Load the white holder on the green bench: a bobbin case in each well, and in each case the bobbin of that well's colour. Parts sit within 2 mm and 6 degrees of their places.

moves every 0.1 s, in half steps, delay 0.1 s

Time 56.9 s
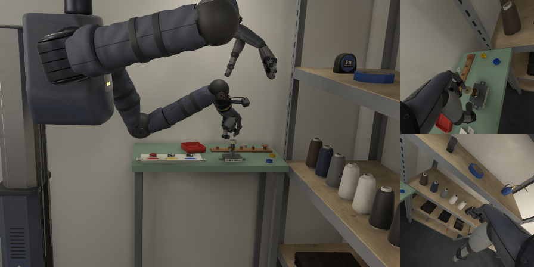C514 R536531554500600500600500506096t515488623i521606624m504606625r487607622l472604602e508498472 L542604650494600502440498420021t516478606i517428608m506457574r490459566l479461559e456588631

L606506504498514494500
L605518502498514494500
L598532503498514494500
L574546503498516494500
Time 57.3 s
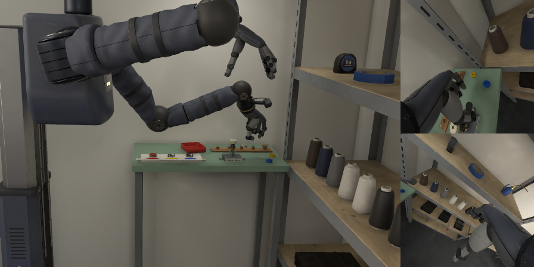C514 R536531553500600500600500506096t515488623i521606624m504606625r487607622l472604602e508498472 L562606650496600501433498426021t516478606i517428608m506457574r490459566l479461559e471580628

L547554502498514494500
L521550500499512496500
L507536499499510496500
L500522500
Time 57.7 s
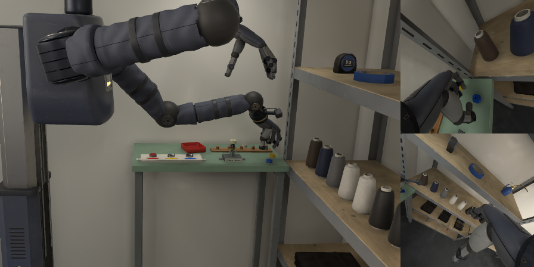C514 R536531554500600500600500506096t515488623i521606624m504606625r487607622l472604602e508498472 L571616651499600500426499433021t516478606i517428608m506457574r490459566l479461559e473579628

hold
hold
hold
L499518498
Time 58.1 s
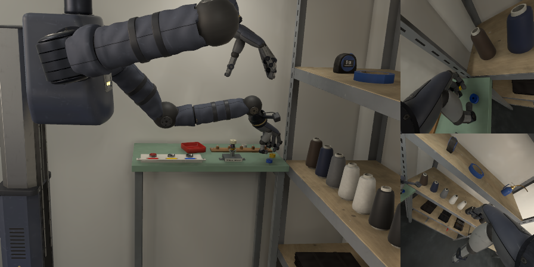C514 R536531553500600500600500506096t515488623i521606624m504606625r487607622l472604602e508498472 L572618651500600500425500434021t516478606i517428608m506457574r490459566l479461559e473579628

L499534498
L499538498
L500532500
L500524500
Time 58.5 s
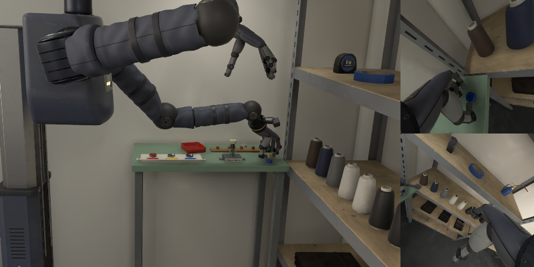C514 R536531553500600500600500506096t515488623i521606624m504606625r487607622l472604602e508498472 L571624650500600500425499434021t516478606i517428608m506457574r490459566l479461559e472580627

L500514500
hold
hold
Lt501496500i501504500
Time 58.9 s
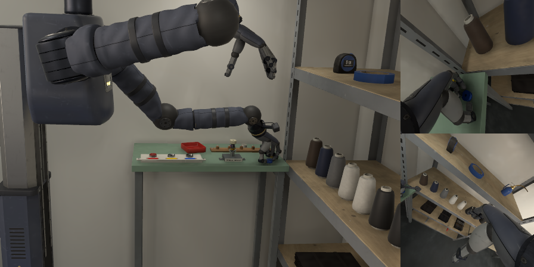C514 R536531553500600500600500506096t515488623i521606624m504606625r487607622l472604602e508498472 L571627650500600500425500434021t516478606i517428608m506457574r490459566l479461559e472580626

Lt501495500i501505500
hold
Li500505500
Lt500499500i500505500
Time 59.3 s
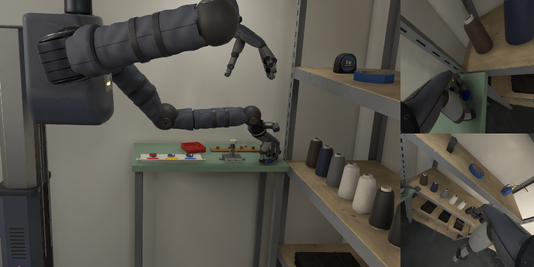C514 R536531553500600500600500506096t515488623i521606624m504606625r487607622l472604602e508498472 L571627650500600500425500434013t517473606i518434608m506457574r490459566l479461559e472580626

Lt500498500i500505500
Lt500501500i500501500
Lt500499499i500501499m500500498r500500498l500500498
Lm500500497r500500497
Lt500497499i500503499m500500497l501500497
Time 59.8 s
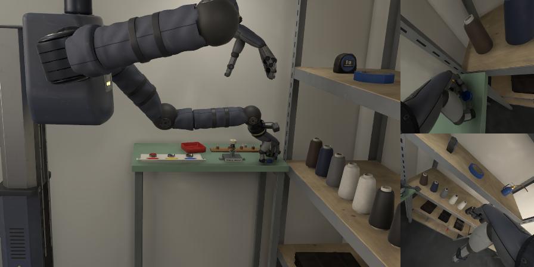C514 R536531553500600500600500506096t515488623i521606624m504606625r487607622l472604602e508498472 L571627650500600500425500434012t517473606i518436608m506457573r490459565l478461558e472580626

Lm500500497r500500497l501499498
Lm500500497
Ll500499499
L500498500l500500499
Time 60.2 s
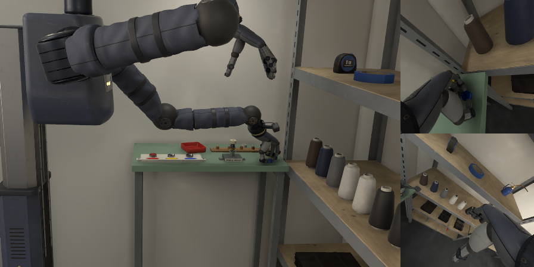C514 R536531553500600500600500506096t515488623i521606624m504606625r487607622l472604602e508498472 L571627650500600500425500434011t517472606i518436608m507457569r490459561l479460556e472580626

L500488500
L499472498
L496452498
L489438499e493496517
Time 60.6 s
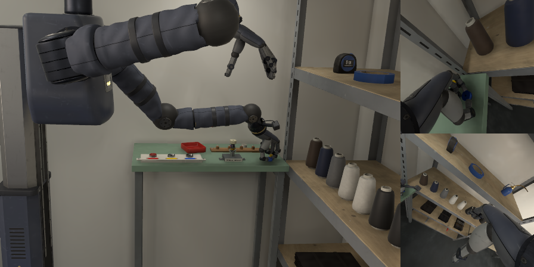C514 R536531554500600500600500506096t515488623i521606624m504606625r487607622l472604602e508498472 L571623650500600500425500434011t517472606i518436608m507457569r490459561l479460555e472580627

L470426499e481502524
L449422499
L426436500
L409458499
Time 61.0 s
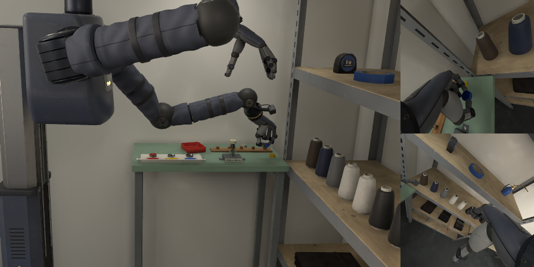C514 R536531554500600500600500506096t515488623i521606624m504606625r487607622l472604602e508498472 L563607650500600500425500434011t517472606i518436608m507457569r490459561l479460555e465582632

L399480500
L397492499
L395500498
L394500499
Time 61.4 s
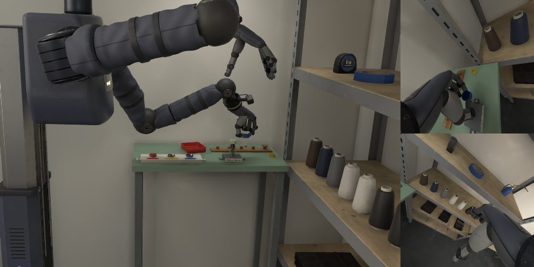C514 R536531554500600500600500506096t515488623i521606624m504606625r487607622l472604602e508498472 L542603650500600500425500434011t517472606i518436608m507457569r490459561l479460555e447589636

L395500501
L397502499
L397504499
L397508499
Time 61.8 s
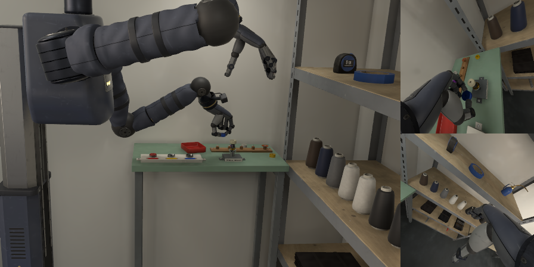C514 R536531554500600500600500506096t515488623i521606624m504606625r487607622l472604602e508498472 L519603650500600500425500434011t517472606i518436608m507457569r490459561l479460555e427592638

L399520500e388498496
L406532499
L428544499
L455552499
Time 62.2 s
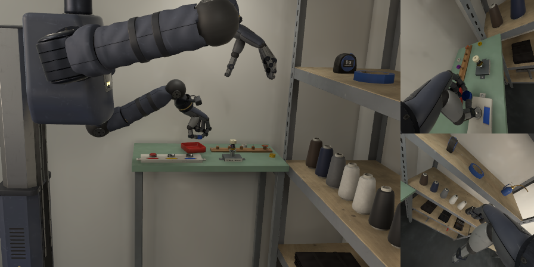C514 R536531554500600500600500506096t515488623i521606624m504606625r487607622l472604602e508498472 L499608650500600500425500434011t517472606i518436608m507457569r490459561l479460555e404592635

L479546500
L493532501
L498516501
hold
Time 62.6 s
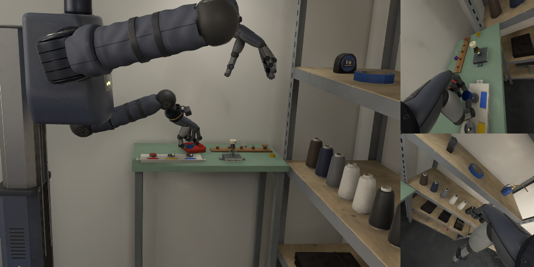C514 R536531553500600500600500506096t515488623i521606624m504606625r487607622l472604602e508498472 L494616650500600500425500434011t517472606i518436608m507457569r490459561l479460555e398591632

L499502498
L499500498
L500502500
L503510500
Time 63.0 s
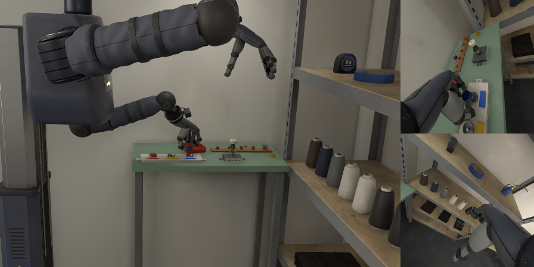C514 R536531553500600500600500506096t515488623i521606624m504606625r487607622l472604602e508498472 L494617650500600500425500434011t517472606i518436608m507457569r490459561l479460555e398591631

L504522502
L503524500
L500520500
L500514500
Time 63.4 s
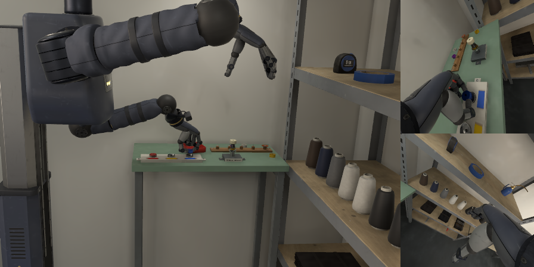C514 R536531554500600500600500506096t515488623i521606624m504606625r487607622l472604602e508498472 L495621650500600500425500434011t517472606i518436608m507457569r490459561l479460555e398592630

L500510500
Lt500499500i500501500
Lt500501500i500499500
Lt500503500i500498500
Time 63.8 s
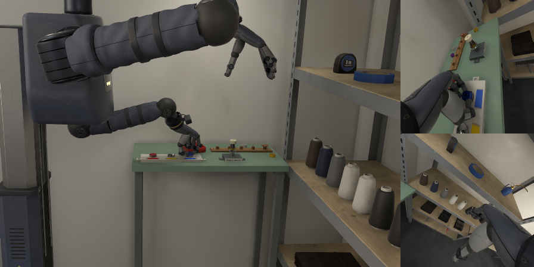C514 R536531553500600500600500506096t515488623i521606624m504606625r487607622l472604602e508498472 L495623650500600500425500434011t517472606i517436608m507457569r490459561l479460555e397592630

Lt500504500i500497500
Lt499505500i499496499
Li499494500m500500503r500500502l500500502
Lm500500504
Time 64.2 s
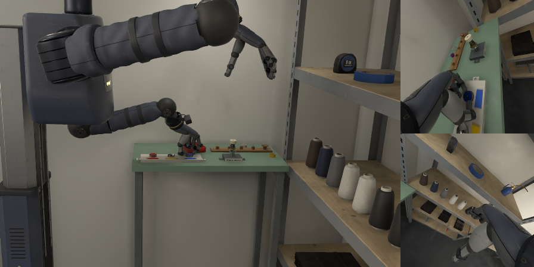C514 R536531554500600500600500506096t515488623i521606624m504606625r487607622l472604602e508498472 L495623650500600500425500434018t517477606i517432608m507457569r490459561l479460555e397592630

Li500498500m500500504r500500503
Ll500500502
Lm500499502r500500502
Lr500500502
Ll500500501
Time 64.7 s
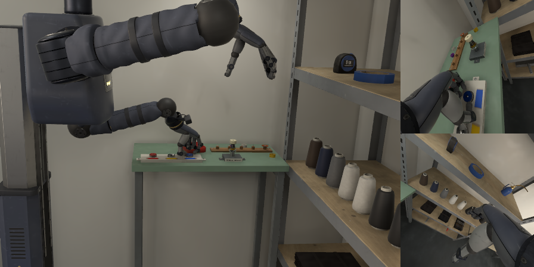C514 R536531553500600500600500506096t515488623i521606624m504606625r487607622l472604602e508498472 L495623650500600500425500434021t516478606i517428608m506456574r490460566l478460559e397592630

hold
hold
L500488500l501501501
L500472500
L507450502499498498500
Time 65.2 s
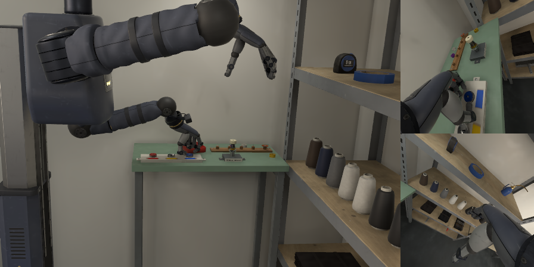C514 R536531553500600500600500506096t515488623i521606624m504606625r487607622l472604602e508498472 L495620650500600500425500434021t516478606i517428608m506456574r490460566l479461560e398592630

L517438504499494498500
L543436510497492497500
L573442517497490497500
L592460521497488497500
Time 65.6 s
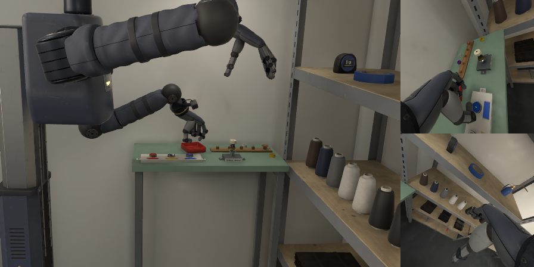C514 R536531553500600500600500506096t515488623i521606624m504606625r487607622l472604602e508498472 L504607652502600498429500429021t516478606i517428608m506456574r490460566l479461560e412593635

L602480523497488497500e609498517
L603492522498488494500e603492509
L602496523498488494500
L602500523498486494500
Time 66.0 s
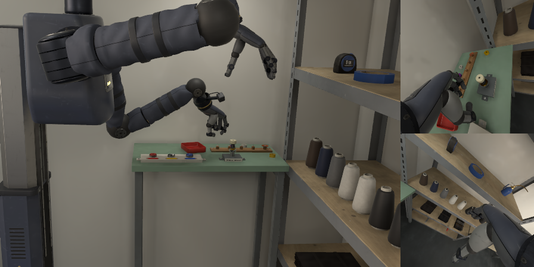C514 R536531554500600500600500506096t515488623i521606624m504606625r487607622l472604602e508498472 L526604657505600496436500423021t516478606i517428608m506456574r490460566l479461560e435592637

L605500523498486494500
L605500523498488494500
L605500523498488494500
L605504523498488494500
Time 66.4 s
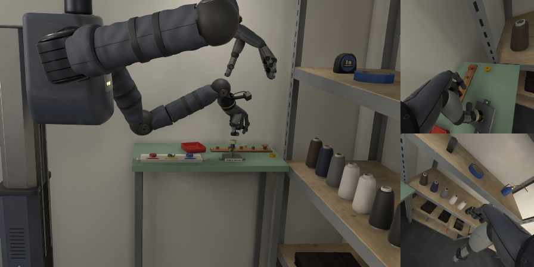C514 R536531554500600500600500506096t515488623i521606624m504606625r487607622l472604602e508498472 L549604662509599494444500417021t516478606i517428608m506456574r490460566l479461560e456586634

L603508522498488494500
L601518522499488496500
L594532520499488496500
L571546515498488494500
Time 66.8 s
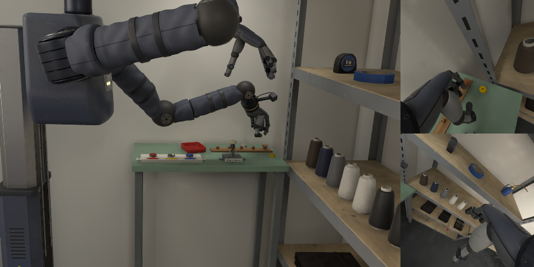C514 R536531553500600500600500506096t515488623i521606624m504606625r487607622l472604602e508498472 L571607667511599493451500413021t516478606i517428608m506456574r490460566l479461560e475575631

L545554509499488493500
L522550504499490493500
L507536502499492496500
L500520500
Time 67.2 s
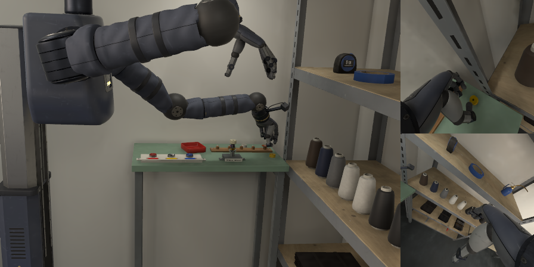C514 R536531554500600500600500506096t515488623i521606624m504606625r487607622l472604602e508498472 L577617668515599493458500409021t516478606i517428608m506456574r490460566l479461560e481571628

hold
hold
hold
L500518497
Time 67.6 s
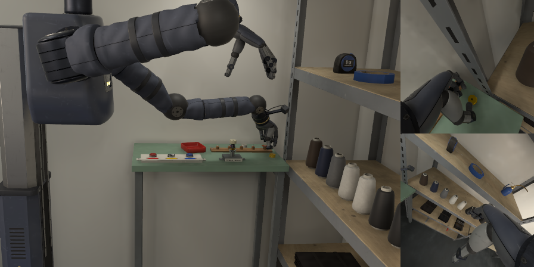C514 R536531553500600500600500506096t515488623i521606624m504606625r487607622l472604602e508498472 L577618668516599493458500409021t516478606i517428608m506456574r490460566l479461560e481571628

L502534496
L503536497
L502530499
L500522500
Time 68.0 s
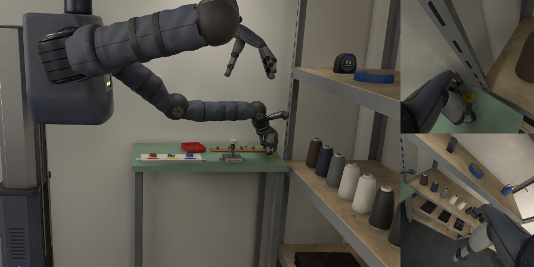C514 R536531553500600500600500506096t515488623i521606624m504606625r487607622l472604602e508498472 L578625668515599493458500409021t516478606i517428608m506456574r490460566l479461560e482571627

L498514501
hold
hold
Lt501496500i501504500
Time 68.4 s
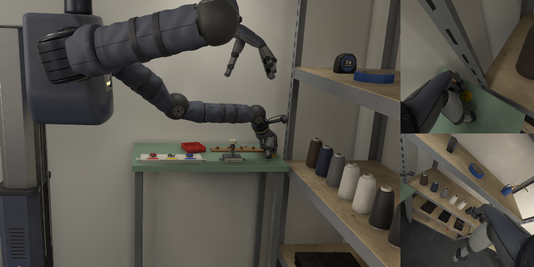C514 R536531553500600500600500506096t515488623i521606624m504606625r487607622l472604602e508498472 L578627668516599493458500409021t516478606i517429608m506456574r490460566l479461560e482571627

Lt501495500i501505500
Li500505500
Li500505500
Lt500498500i500505500
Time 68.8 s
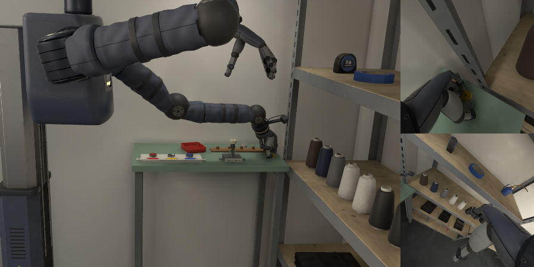C514 R536531553500600500600500506096t515488623i521606624m504606625r487607622l472604602e508498472 L578627668516599493458500409013t517473606i517434608m506456574r490460566l479461560e482571627

Lt500498500i501505500
Lt499501499i500501499l500500499
Lt500500499i500501499m500500497r500500498l500500498
Lt500498499i500503499r500500497l500500497
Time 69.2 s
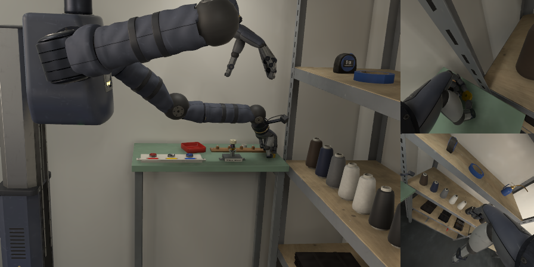C514 R536531553500600500600500506096t515488623i521606624m504606625r487607622l472604602e508498472 L578627668516599493458500409013t517474606i518436608m507456574r490460565l479461559e482571627

Lt501497499m500500497
Lm500500497r500500497l500499498
Lt500498500m500500497l500499498
Lr499499498
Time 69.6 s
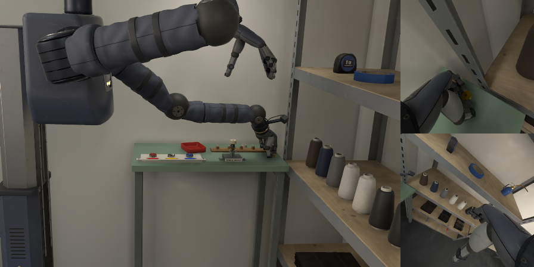C514 R536531553500600500600500506096t515488623i521606624m504606625r487607622l472604602e508498472 L578627668516599493458500409011t518472606i518436608m507456569r491460562l479460556e482571627

L500498500
L499488498
L499472498
L496452498
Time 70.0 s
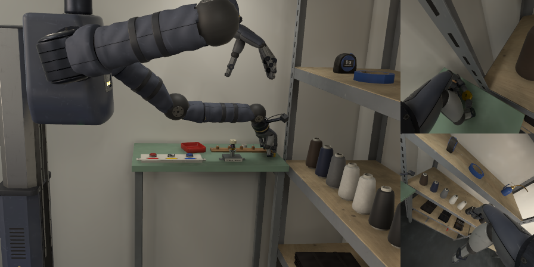C514 R536531554500600500600500506096t515488623i521606624m504606625r487607622l472604602e508498472 L578624668516599493458500409011t518472607i517436609m507456569r490459561l478460555e481571627

L489436496
L471424494500502500500e469522516
L448422489
L426438485
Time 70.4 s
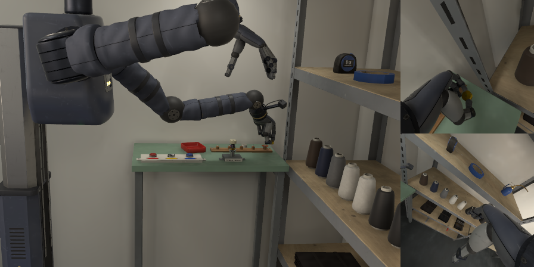C514 R536531553500600500600500506096t515488623i521606624m504606625r487607622l472604602e508498472 L571609666516598493458500409011t518472607i517436609m507456568r490459561l478460555e475576630

L409460481498502501500
L401480480
L398494480498502501500
L397500478
